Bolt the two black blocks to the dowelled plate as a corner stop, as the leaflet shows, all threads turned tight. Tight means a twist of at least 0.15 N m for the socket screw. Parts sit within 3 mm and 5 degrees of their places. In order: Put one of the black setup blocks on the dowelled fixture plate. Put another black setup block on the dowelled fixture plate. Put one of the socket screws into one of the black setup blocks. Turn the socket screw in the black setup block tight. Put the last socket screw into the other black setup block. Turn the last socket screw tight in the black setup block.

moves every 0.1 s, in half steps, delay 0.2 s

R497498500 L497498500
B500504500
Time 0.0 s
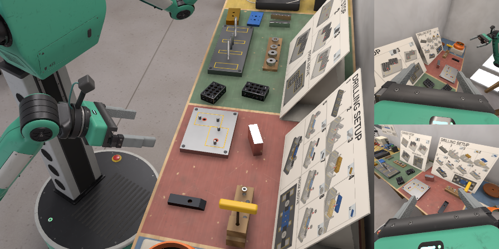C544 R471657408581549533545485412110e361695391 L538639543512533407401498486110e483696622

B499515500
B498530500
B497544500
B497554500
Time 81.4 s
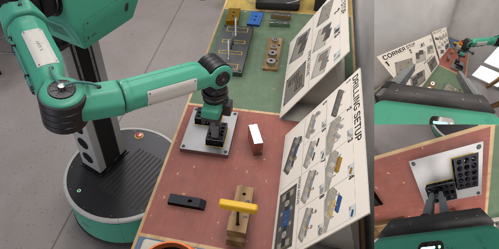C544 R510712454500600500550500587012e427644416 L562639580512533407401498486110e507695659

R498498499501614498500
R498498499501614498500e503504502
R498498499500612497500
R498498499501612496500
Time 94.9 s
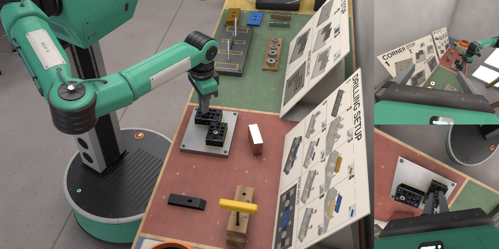C544 R503710477499600501465498593012e432647419 L562639580512534407401498486110e507695659

hold
hold
R498498499500546500500
R498498499500592500500
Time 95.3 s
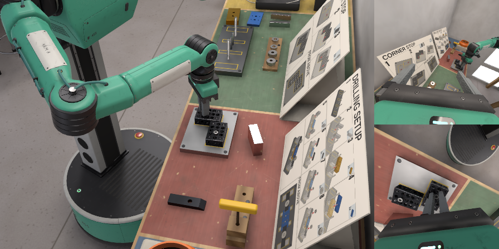C544 R503711477499600501464499593012e432648419 L562639580512533407401498486110e507695659

R498498499501610498500
R498500499501610498500
R498498499500610500500
R498498499502610501500
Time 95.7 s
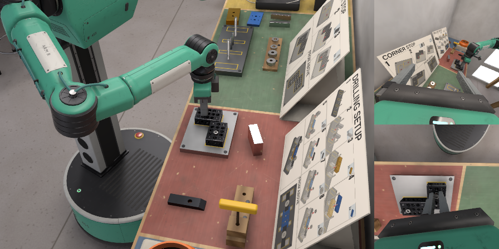C544 R503711477499600501526499596012e431651420 L562639580512533407401498486110e507695659

R500498500500612500500
R498498499500612500500
R498500499501612498500
R498498499501610498500
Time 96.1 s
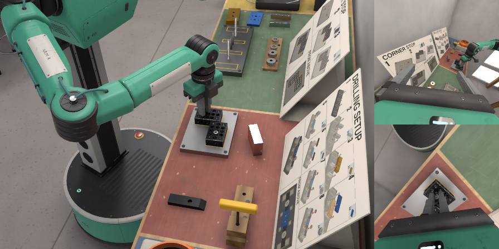C544 R503711476498600501588501547012e431655421 L562639580512534407401498486110e507695659

R498498499500610500500
R498498499500612500500
R500498497500612500500
R498500496500612497500
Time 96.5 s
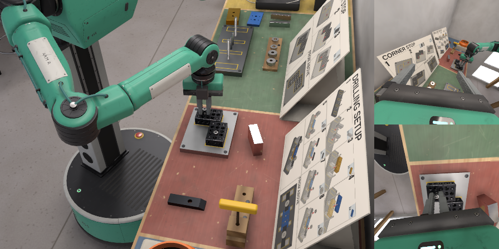C544 R503711476498600501595503468012e430660422 L562639580512533407401498486110e507695659

R499498494498612499500
R499498494500612500500
R500498497500612500500
R500498497498612499500
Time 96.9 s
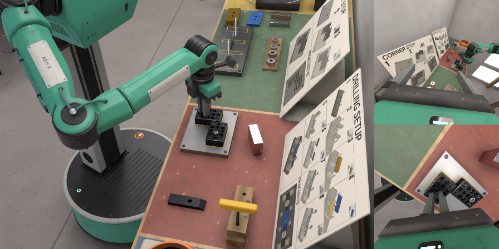C544 R502712476497600502541503409012e429665423 L562639580512533407401498486110e507695659

R500498497498612499500
R500498497498612499500
R500500497500612500500e500502500
R500500497500612500500
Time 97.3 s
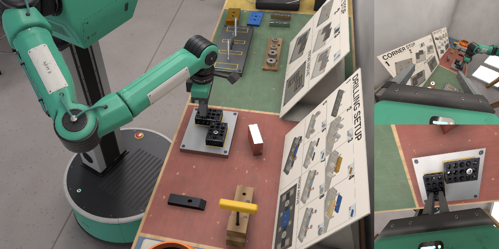C544 R502712476498600502461501408012e428671426 L562639580512533407401498486110e507695659

R498498496500610500500e500504503
R497498498499610502500e502492497
R497498498499612502500
R497498498499612502500
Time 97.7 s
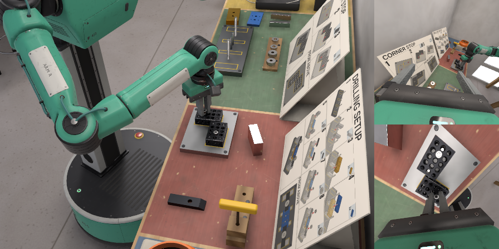C544 R503712477499600503406500466012e427671425 L562639580512533407401498486110e507695659

R496500499500612500500
R496498499500604500500e498522513
R496498499500566500500
hold
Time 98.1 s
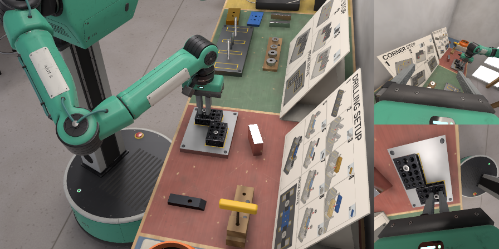C544 R503712477500600502411499545012e427675427 L562639580512533407401498486110e507695659

R497500498500504500500
hold
R498498499499500502510
R498498499499500502507
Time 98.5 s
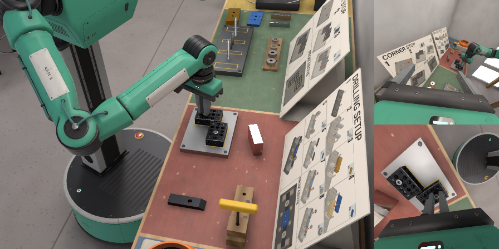C544 R502712477499600502421498562012e427676428 L562639580512533407401498486110e507695659

R498498499500492500500
R497498498498454499500
R496498499498412499500
R497500500500390500500
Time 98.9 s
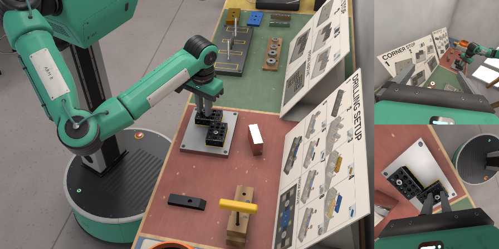C544 R502712476499600502418498557019e427675427 L562639580512534407401498486110e507695659

R498498499501388498500
R498498499501388498500
R497498500498386499500
R497498500498386499500
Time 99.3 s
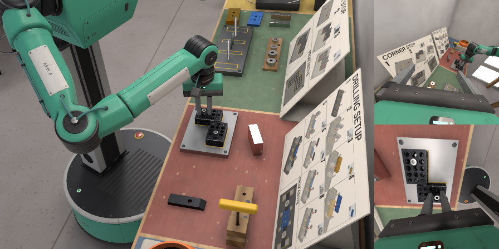C544 R503712476499600502402499483019e428668424 L562639580512533407401498486110e507695659

R497498500500388500500
R498498499500388500500
R497500500501386498500
R497500500501386498500
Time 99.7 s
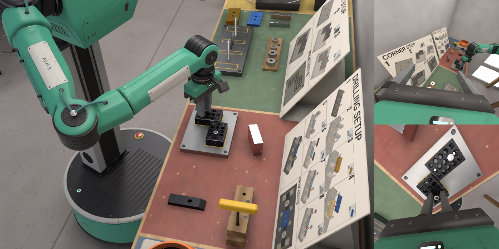C544 R502712476498600502447500415019e429662422 L562639580512533407401498486110e507695659

R497498500500388500500
R498498499498388499500
R497498500500386500500
R497498500500386500500
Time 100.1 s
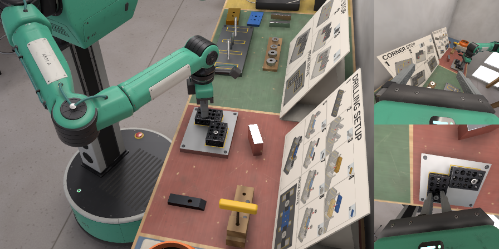C544 R503712476498600501526502404019e430657421 L562639580512533407401498486110e507695659

R496498499500388500500
R498498499501388498500
R497500500501388498500
R497498500500388500500e503492500
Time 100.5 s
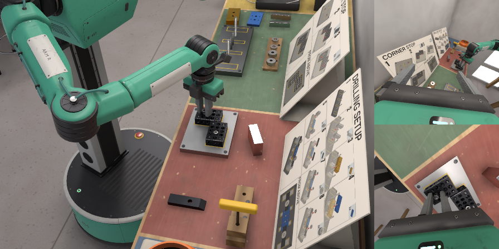C544 R503712476498600501589502455019e431653420 L562639580512533407401498486110e507695659

R496498499500386500500
R497500500500386500500
R498498499500388500500
R498498499500388500500
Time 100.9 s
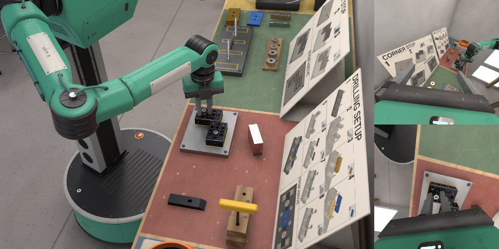C544 R503712476499600501593501536019e431650420 L562639580512533407401498486110e507695659

R497498500500386500500
R496498502500386500500
R496498502501388498500
R496498502501388498500
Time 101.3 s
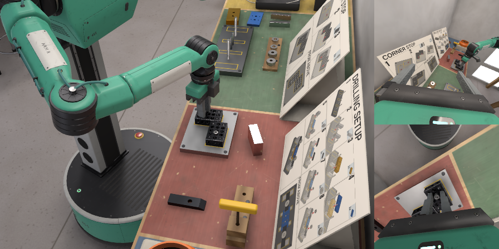C544 R503712476499600501536499593019e432646419 L562639580512533407401498486110e507695659

R496498499500394500500
R497498500500434500500
R497498500500476500500
hold
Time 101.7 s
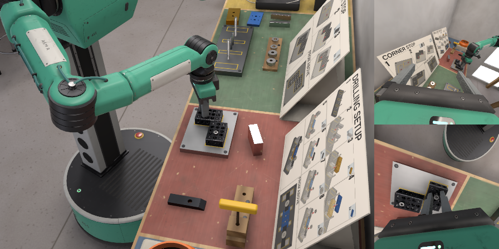C544 R502712477499600502461498592019e432644419 L562639580512533407401498486110e507695659

R497498500498500499481
hold
hold
hold
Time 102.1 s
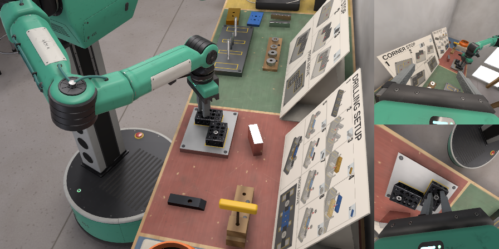C544 R503712476499600501457499590012e432644419 L562639580512533407401498486110e507695659

hold
hold
R497498500502546501500
R497498500502592501500
R499498502501612498500
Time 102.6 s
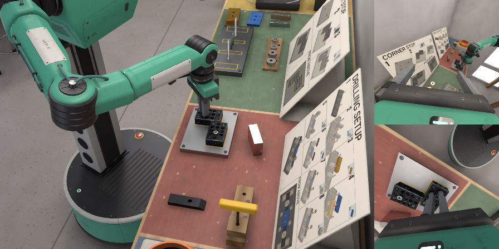C544 R503712476499600501469499595011e432644419 L562639580512533407401498486110e507695659

R500498500501612498500
R500498500500612500500
R500498500500612500500
R500498500501614498500
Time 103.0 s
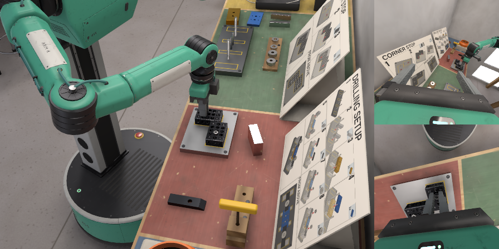C544 R503712476499600501548500588011e432648420 L562639580512534407401498486110e507695659

R501498498501614498500
R501498498500612500500
R501498498500612500500e500512503
R502498497501614498500
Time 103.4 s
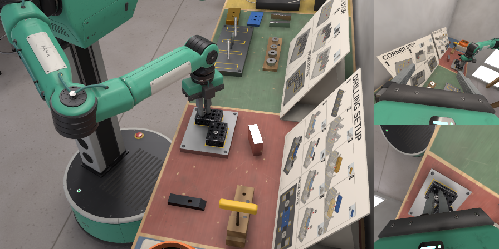C544 R502712476498600501597502523011e431652420 L562639580512533407401498486110e507695659

R502498497500614497500
R501498496498612499500
R501498496500612500500
R501498496500614500500
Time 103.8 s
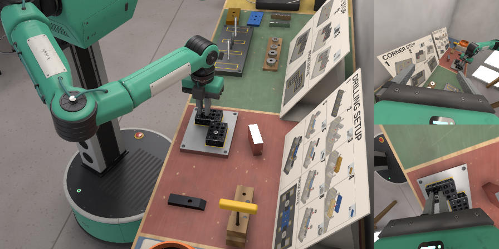C544 R502712476498600501583503444011e431655421 L562639580512533407401498486110e507695659

R501498496498614499500
R501498496498614499500
R499498494498614499500
R499498494498614499500
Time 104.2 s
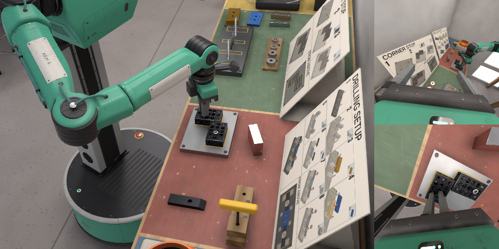C544 R502712477498600502515502401011e430660422 L562639580512533407401498486110e507695659

R499498494500614500500e497516505
R499496494500612500500
R499496494500612500500
R498496496497614500500
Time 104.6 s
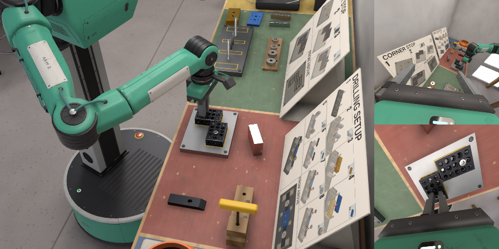C544 R502712477498600503437501422011e428664423 L562639580512533407401498486110e507695659

R498496496499614502500
R498496496500614500500
R498496496500614500500
R498496496500614500500
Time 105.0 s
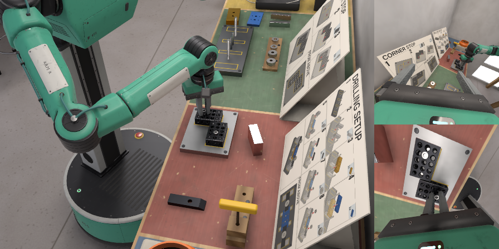C544 R502712477499600503400499494011e427670425 L562639580512533407401498486110e507695659

R498496496500606500500
R498496496499566502500
R498496496499524502500
R498496496500504500500
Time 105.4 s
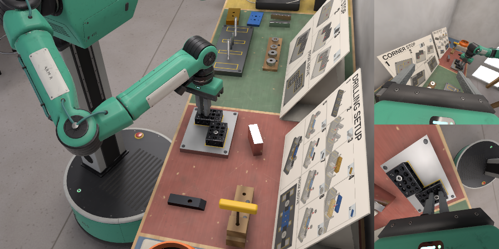C544 R502712477499600502420498560011e427676428 L562639580512533407401498486110e507695659

hold
R498496496500500500510
R498496496500500500507
hold
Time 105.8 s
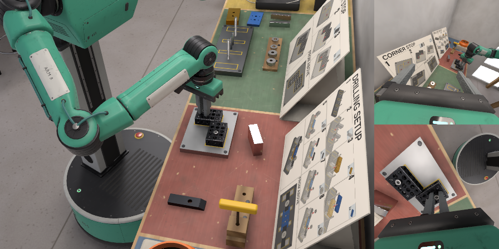C544 R502712477499600502421498562017e427676428 L562639580512533407401498486110e507695659

hold
R497498500498492499500
R497498500498452499500
R498498499500410500500
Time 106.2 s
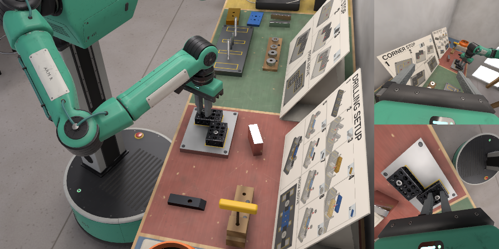C544 R502712476499600502420498560018e427676428 L562639580512533407401498486110e507695659

R498498499500392500500
R498498499500388500500
R497498500500386500500
R497498500500386497500
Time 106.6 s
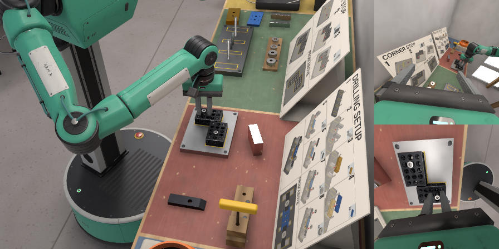C544 R503712476498600502400498492018e428670425 L562639580512533407401498486110e507695659

R497498500500388497500
R497500498500388500500
R498498499500388500500
R497498500500386500500
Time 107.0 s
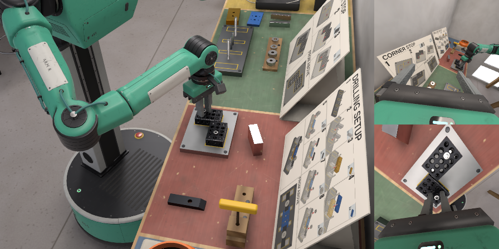C544 R503712476498600502439500421018e429664423 L562639580512533407401498486110e507695659

R497498500500386500500
R497498500501388498500
R497498500501388498500
R496498499500388500500
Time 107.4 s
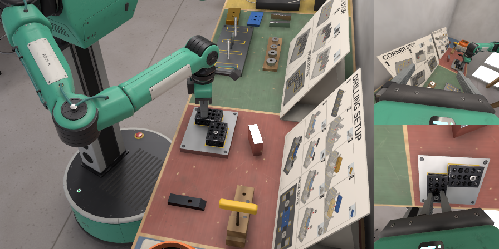C544 R503712476498600502517502402018e430659421 L562639580512533407401498486110e507695659

R496498499500386500500
R497498500501386498500
R498498499501388498500
R497498500500388500500
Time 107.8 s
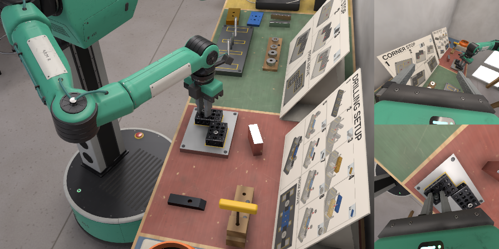C544 R503712476498600501585502447018e431654420 L562639580512533407401498486110e507695659

R498498499498388499500
R497498500500386500500
R496498499500386500500
R497498500501388498500
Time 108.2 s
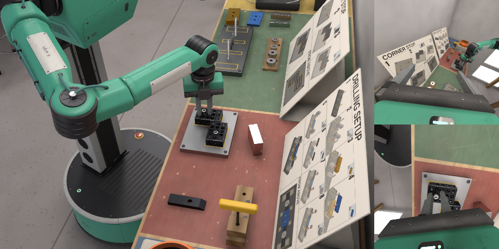C544 R503712476498600501596501526018e431650420 L562639580512533407401498486110e507695659

R497500500500388500500
R497498500500388500500
R497498500500388500500
R497498500500386500500
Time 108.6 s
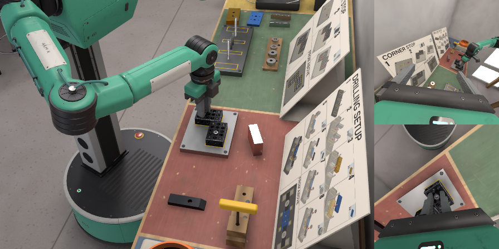C544 R503712476499600501546499589018e432646419 L562639580512533407401498486110e507695659

R496498502500386500500
R496498502501394498500
R497498500501434498500
R497498498500476500500
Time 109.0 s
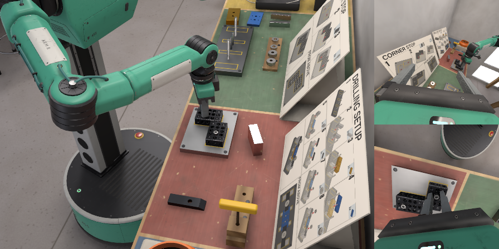C544 R503712477499600502467498594018e432643419 L562639580512533407401498486110e507695659

hold
R497498500500500500481
hold
hold
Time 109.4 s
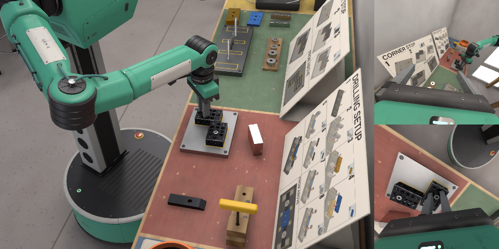C544 R503712476499600502457498590012e432643419 L562639580512533407401498486110e507695659

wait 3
R497498500500546500500
R497498500500592500500
R499498502500612500500
R500498500500614500500
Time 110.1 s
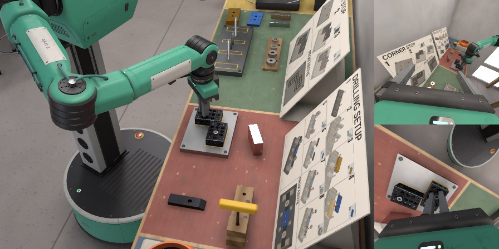C544 R503712476499600502478498597012e432644419 L562639580512534407401498486110e507695659

R500498500500614500500
R500498500500612500500
R501498498500612500500
R501498498500614500500
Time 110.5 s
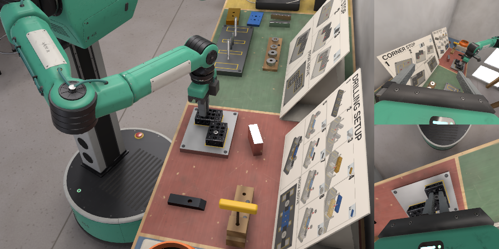C544 R503712476499600501557500582012e432648419 L562639580512533407401498486110e507695659

R501498498500614500500
R502498497500614500500
R502498497500614500500
R502498497498614499500
